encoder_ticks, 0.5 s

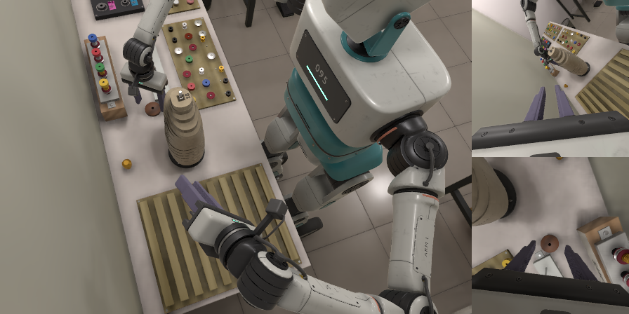R joints 94 49 -123 88 -86 60 -12, 486 -322 20, 0 0 -100, 75 -66 0, 76. L joints 84 56 -59 95 -55 72 85, 500 125 404, 15 -82 -55, -62 35 -70, 25. Torso joints 365. Base. Camera 553 338 1057, -23 -33 -92, -92 39 8
3114,2601,647,3046,1070,2731,1914,76,3000,2684,1380,3134,1417,2862,3011,25,365,0,0,2048

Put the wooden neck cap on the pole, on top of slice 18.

3095,2598,646,3036,1062,2712,1914,76,2999,2683,1380,3133,1417,2862,3010,25,365,0,0,2048
